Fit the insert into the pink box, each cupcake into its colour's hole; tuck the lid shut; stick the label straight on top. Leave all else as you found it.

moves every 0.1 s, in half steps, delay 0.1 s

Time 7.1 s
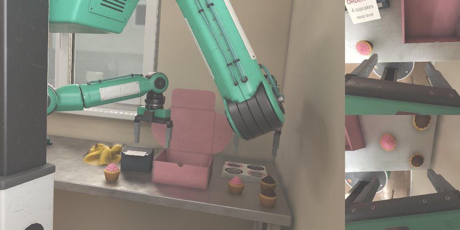C507 R570559495500600500600500493110e542515407 L485564520499600500591501459110e401525484

R520500532509506496500e483514532
R536504553514508495500e471520553
R546508571518510494500e461524572
R548512581520514493500e450526588
R543518585520514493500e442524601
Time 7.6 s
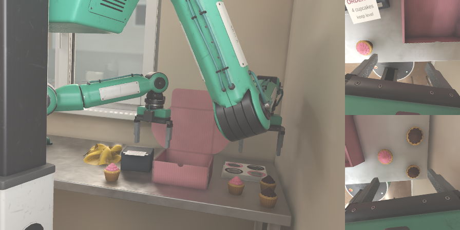C507 R577560505503600509599498488110e537518417 L485564520499600500591501459110e401525484

R533526587518512494500e434516611
R516532587517508496500e431508613
R497536586513504498500e431500610
R481534577510500500500e438492599
R472530567507498500500e447488584
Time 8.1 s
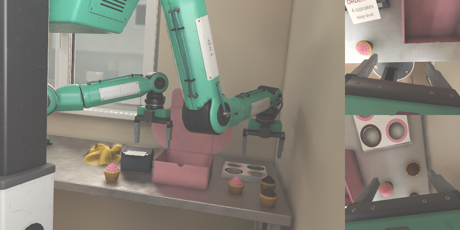C507 R584569530507597524598499478110e517521449 L485564520499600500591501459110e401525484

R468522552506498501500e459488564
R474514533503498500500e473490541
R486506515
R493500505
hold
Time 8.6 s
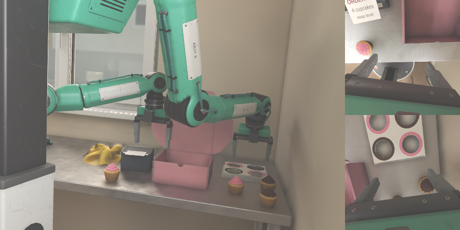C507 R579574540505596527598500480110e511519458 L485564520499600500591501459110e401525484

hold
hold
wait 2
R496494498
hold
hold
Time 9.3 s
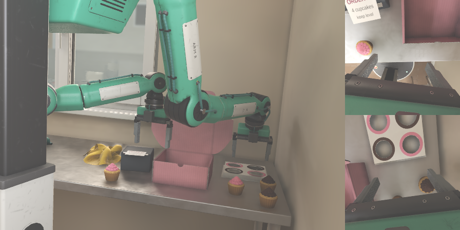C507 R579574540505596527598500480110e510520458 L485564520499600500591501459110e401525484

hold
R507510524500500500494
R518526549
R520540562500500500494
R513548560500502500494
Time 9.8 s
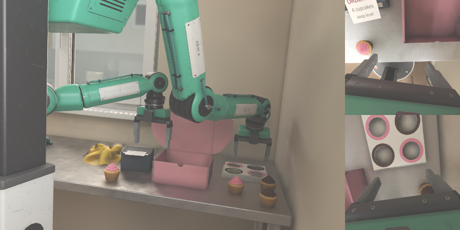C507 R582579548505596527598500480101e516515465 L485564520499600500591501459110e401525484

R505550558500502500494
R496548557502500499494
R492544540500500497494
R491540521500500497494
R493538510500500500494
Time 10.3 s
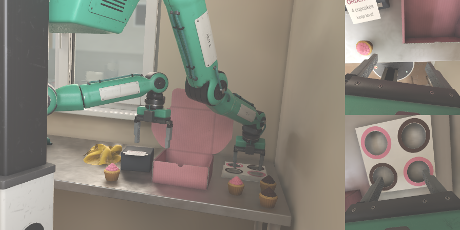C507 R582592560506596527598500479086e525505477 L485564520499600500591501459110e401525484

R495536506500500500494
R495520503500500500495
hold
hold
R495496496500500500494
